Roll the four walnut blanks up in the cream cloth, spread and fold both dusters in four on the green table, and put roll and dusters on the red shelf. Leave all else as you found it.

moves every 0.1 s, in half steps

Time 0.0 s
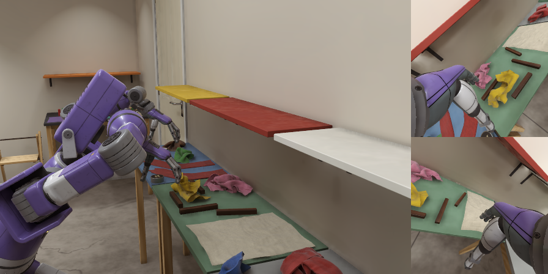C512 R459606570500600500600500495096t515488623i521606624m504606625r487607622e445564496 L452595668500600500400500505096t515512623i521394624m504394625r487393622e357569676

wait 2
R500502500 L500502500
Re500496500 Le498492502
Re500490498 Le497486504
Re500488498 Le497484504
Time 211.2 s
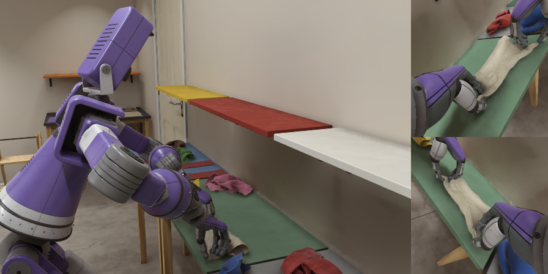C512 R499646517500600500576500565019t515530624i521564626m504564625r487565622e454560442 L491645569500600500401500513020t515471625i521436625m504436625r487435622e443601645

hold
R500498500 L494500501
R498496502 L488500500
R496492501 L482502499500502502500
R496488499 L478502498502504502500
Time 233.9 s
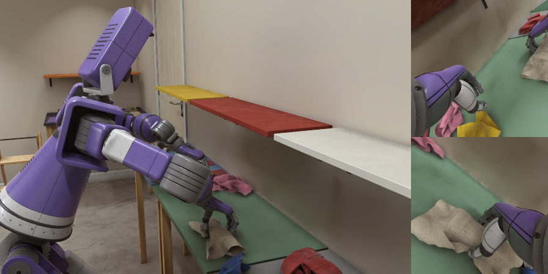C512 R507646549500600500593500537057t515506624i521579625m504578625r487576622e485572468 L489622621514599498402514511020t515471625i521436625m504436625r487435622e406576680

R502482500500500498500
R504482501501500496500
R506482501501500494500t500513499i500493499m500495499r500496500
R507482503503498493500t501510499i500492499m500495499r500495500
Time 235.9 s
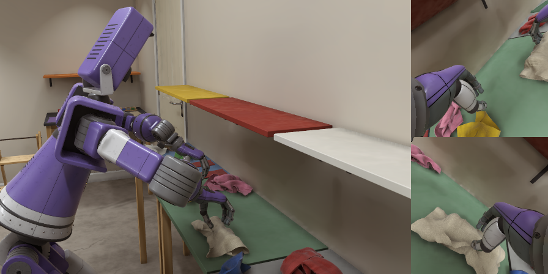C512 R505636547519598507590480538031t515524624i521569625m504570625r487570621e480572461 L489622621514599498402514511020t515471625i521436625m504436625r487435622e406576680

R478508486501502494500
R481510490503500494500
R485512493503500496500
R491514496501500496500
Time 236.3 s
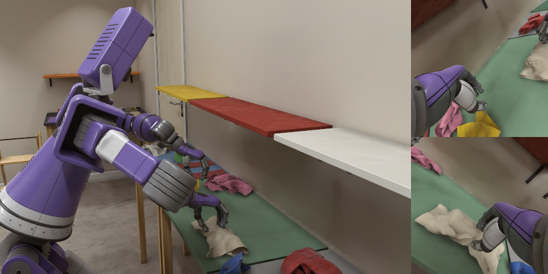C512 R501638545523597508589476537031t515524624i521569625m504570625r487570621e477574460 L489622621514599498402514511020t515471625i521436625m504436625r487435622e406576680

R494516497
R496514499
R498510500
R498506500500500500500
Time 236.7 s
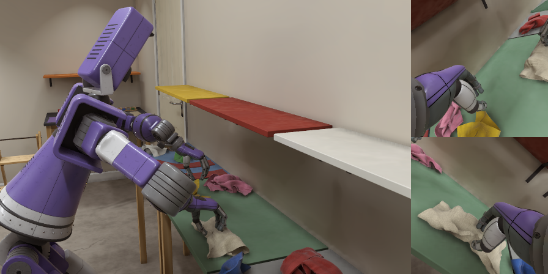C512 R500640544524597508589475537031t515524624i521569625m504570625r487570621e477576460 L489622621514599498402514511020t515471625i521436625m504436625r487435622e406576680

Ri501500500
hold
hold
R500502500t500505500i500495500m500495500r500495500
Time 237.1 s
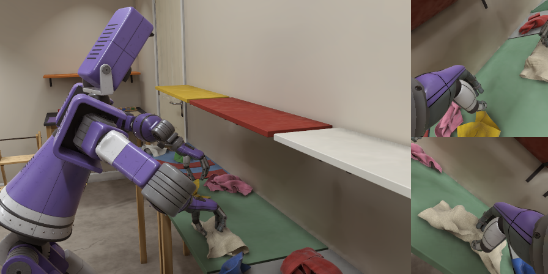C512 R500640544524597508589475537030t515524624i521569625m504569625r487570621e477576460 L489622621514599498402514511020t515471625i521436625m504436625r487435622e406576680

R500504500499500504500i500491500
R498506500499500508500t500505500i500496500m500495500r500495500
R498508500497500507500t500504500i500496500m500495500r500495500
R498508498497500507500t500504500i500498500m500496500
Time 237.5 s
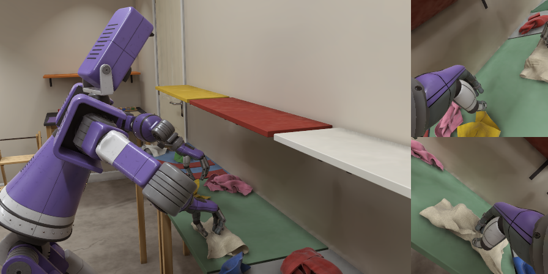C512 R499642544520598506590479538017t515530624i521562625m504562625r487563621e477576460 L489622621514599498402514511020t515471625i521436625m504436625r487435622e406576680

R498508498498500510500t500500499i499500500m501500500r500496500e505492505
R498508498499500508500t500505499i499497499m500499500r500495500e507490505
R498508500497500506500t500502500i500498500r501500500e507496505
R498508500t500502500i500499500m500500501r500497500
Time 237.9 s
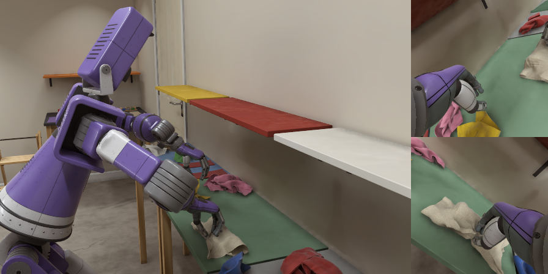C512 R499642544516599505591483538011t515534624i521560625m504560625r488559621e478574461 L489622621514599498402514511020t515471625i521436625m504436625r487435622e406576680

Rt500505499i500497499m500499500
Rt501508498i500495499m500498500r500496500
Ri500495499
hold
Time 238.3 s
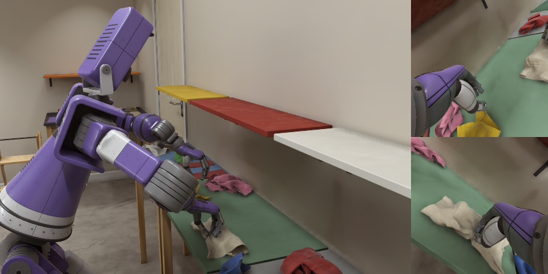C512 R499643544516599505591484538001t516540622i521556624m504558624r488555622e478575461 L489622621514599498402514511020t515471625i521436625m504436625r487435622e406576680

Rt500501500m500499500r500498500
Rt499498500i500501500
Rt499497501i500501501m500500501
Rt500496501
Ri500501501
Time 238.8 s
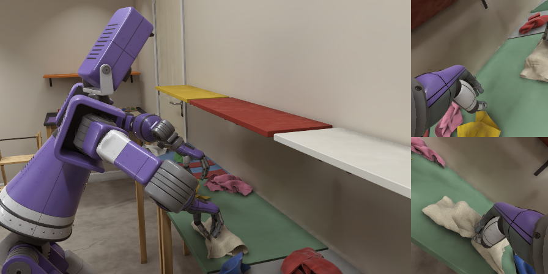C512 R499643544515599505591484538005t515537623i521557625m504557625r487554622e478575461 L489622621514599498402514511020t515471625i521436625m504436625r487435622e406576680

Rt500498501r500499500
hold
Rt500499501
Rr500499500
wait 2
R500502500500500502500t500502500i500499500m500499500
R498500500499500504500t500506498i500496499m500498499
R498500500499500504500t501510497i500494498m500497499r500499500
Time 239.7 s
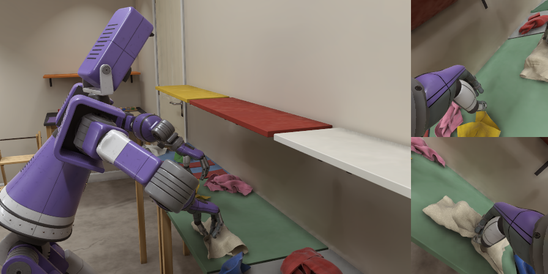C512 R499643544514599505591485538003t515538624i521556625m504556625r487552622e478574461 L489622621514599498402514511020t515471625i521436625m504436625r487435622e406576680

R498498500499500504500m500497499
R498498500499500504500
R498496500499500504500
R498498500499500504500
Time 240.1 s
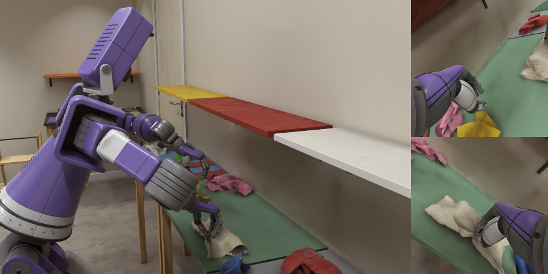C512 R498643544512599504592488538000t516541623i521554625m504554624r487551622e478574461 L489622621514599498402514511020t515471625i521436625m504436625r487435622e406576680

Rr500499500
hold
hold
R498498498497500504500
R494498497497500507500
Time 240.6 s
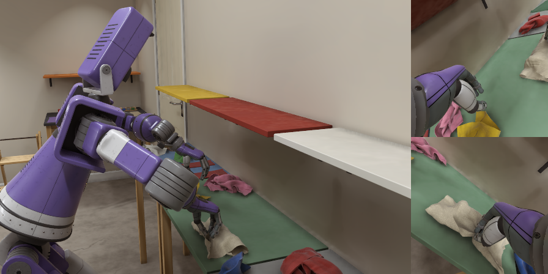C512 R498643544510599504592489538000t516541623i521554625m504554624r487550622e478573461 L489622621514599498402514511020t515471625i521436625m504436625r487435622e406576680

R493498497496500511500
R491500496495498513500
R491500496495498513500
R490500498495498513500
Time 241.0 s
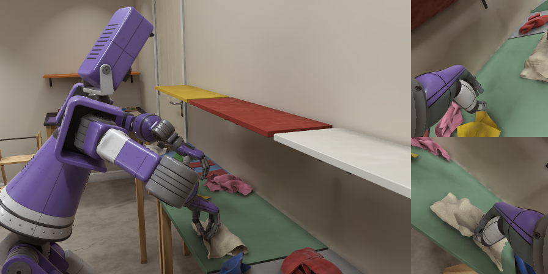C512 R495642543501600500592499539000t516541623i521555625m504554624r487550622e479572460 L489622621514599498402514511020t515471625i521436625m504436625r487435622e406576680

R488502498495498513500
R489504496495498513500
R487504495495498513500
R487506495497498514500
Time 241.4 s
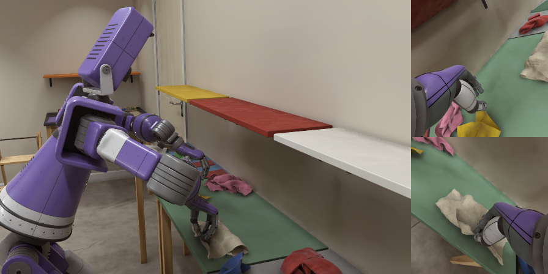C512 R492643542491600497591510540000t516541623i521555625m504554624r487550622e479570461 L489622621514599498402514511020t515471625i521436625m504436625r487435622e406576680

R487508495497498514500
R487510495495500513500
R488512498496500511500
R488512498496500509500
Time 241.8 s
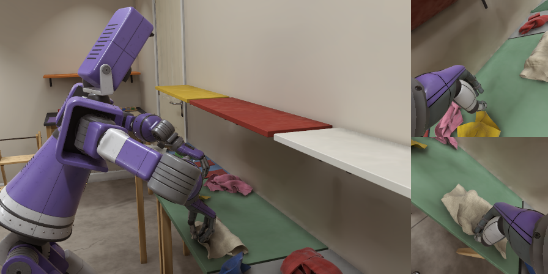C512 R489645541482598494589519540000t516541623i521555625m504554624r487550622e480570461 L489622621514599498402514511020t515471625i521436625m504436625r487435622e406576680

R491510496496500509500
R494508497
R498504500
R498502500
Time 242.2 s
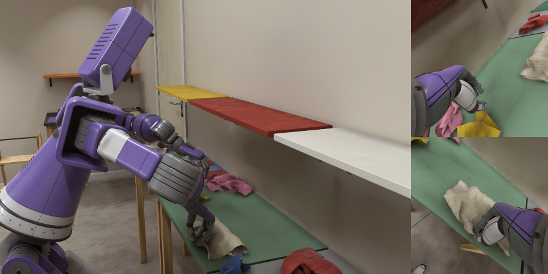C512 R488647540478597492589524540000t516541623i521555625m504554624r487550622e480571461 L489622621514599498402514511020t515471625i521436625m504436625r487435622e406576680

hold
R500500500500500502500
hold
hold
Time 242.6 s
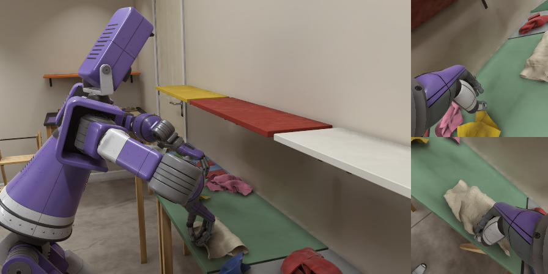C512 R488647540477597492588524540000t516541623i521555625m504554624r487550622e480570462 L489622621514599498402514511020t515471625i521436625m504436625r487435622e406576680

hold
R498498500t500501500i500499500m500502501r500504500
Rt500494500i500505500m500507501r500508500
R498498500t499489501i500509500m500510501r500512500
R498498500t499489502i500509501r500511500
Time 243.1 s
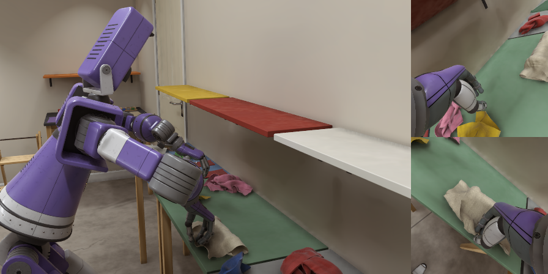C512 R487646540477597492588524540012t515534624i521561625m504561625r487560621e480570461 L489622621514599498402514511020t515471625i521436625m504436625r487435622e406576680

R498496500t500493501
Rm500502500
hold
hold
hold
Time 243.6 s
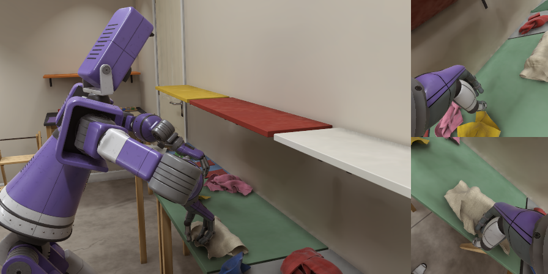C512 R487646540477597492588524540020t515530624i521564626m504564625r487565621e480570461 L489622621514599498402514511020t515471625i521436625m504436625r487435622e406576680

R500494498500500498500t500497500i500503499m500503500r500503500 L502500490500498502500t500502500i500498500m500497500r500498500
R500486498t500491500i500508499m500508500r500508500 L504502476t500508500i500492500m500492500r500492500
R503476496501500496500t500486500i500513500m500513500r500513500 L509504461501496504500t500513500i500487500m500487500r500490500
R505470495503500496500t500483500i500516500m500515500r500515500 L511506451501494506500t500516500i500483500m500485500r501488500
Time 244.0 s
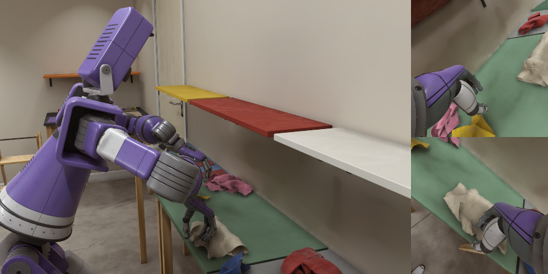C512 R487642540479597493589522540040t515519624i521574625m504575625r487575622e479569460 L490623615511599499401511509040t515480625i521426625m504426626r487427622e411579678

R510470492503500494500t500483500i500517500m500517500r500517500e490478486 L512506449501494506500t500517500i500483500m500484500r500486501
R516470489501498494500t500488500i500512500 L510506447501494504500t500518500i500483500m500482500r500484501
R526472482501498492500r500507500 L508508449501494504500t500518500i500486501m500481500r500483500
R533474478501498492500 L508510449499494504500t500515499i500487500m500483500r500481499
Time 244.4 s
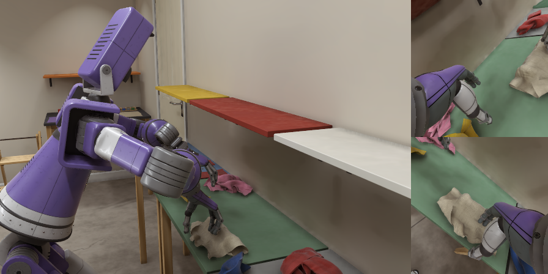C512 R492636537484598494589517542069t515505624i521589625m504589625r487589622e476565457 L492624604508600500400508504085t515503625i521404626m504403626r488407623e424585672

R537478474502500490500 L506510446499492506500t500511498r500485499e554518461
R540478473504500491500 L506510446501492504500i500493499
R542480471504498491500 L506510446501494504500t500503499
R544484472504498491500 L504510448499494504500
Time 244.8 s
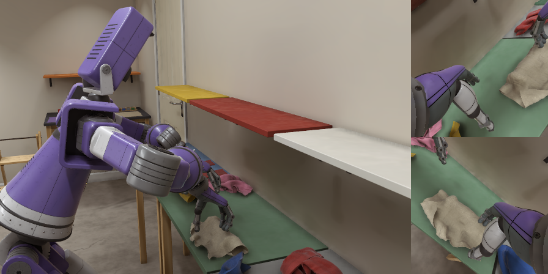C512 R501632531490599496590510543069t515504624i521589625m504589625r487590622e470562451 L493626593504600500400504499096t515511623i521397625m504396626r487395622e434589663

R546486474502498490500 L504510448499494504500
R548490474504498491500 L504512448501494504500
R547492476504498491500 L506510446501494504500
R545496476504500491500 L505508450499494504500e538510452
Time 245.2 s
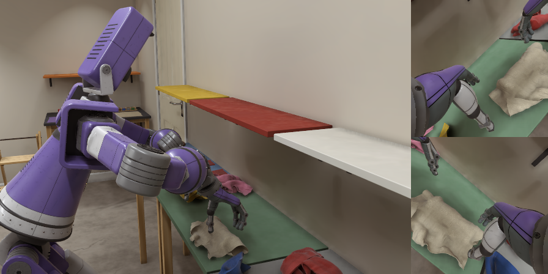C512 R511630526497600499590503544069t515504624i521589625m504589625r487590622e465560448 L494628582501600500400501494096t515511623i521397625m504396626r487395622e443594652

R538496481503500493500 L504508458500494502500
R527498487 L504506470500496502500
R516498493500498498500 L501504484
hold
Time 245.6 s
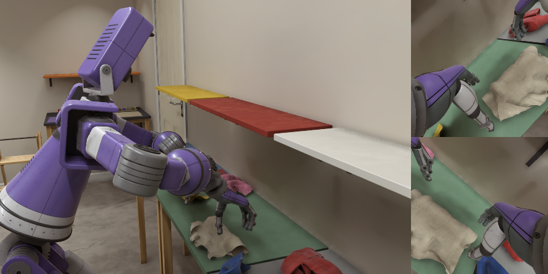C512 R516629524500600500589500545069t515504624i521589625m504589625r487590622e464560447 L494630576500600500400500492096t515511623i521397625m504396626r487395622e448595646

L500500500
hold
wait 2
R499508504500502500500 L500508498500496500500
R501518506500504500500 L501516496500492500500
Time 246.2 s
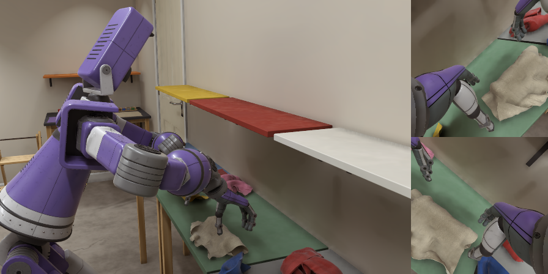C512 R516630524500600500590500544069t515504624i521589625m504589625r487590622e464560447 L494631576500600500400500490096t515511623i521397625m504396626r487395622e448596646

R502528509500506500500 L501526492500488500500
R504534511500508500500 L502532490500484500500
R502536511500506500500 L500536490500486500500
R503532507500506500500 L501534492500488500500
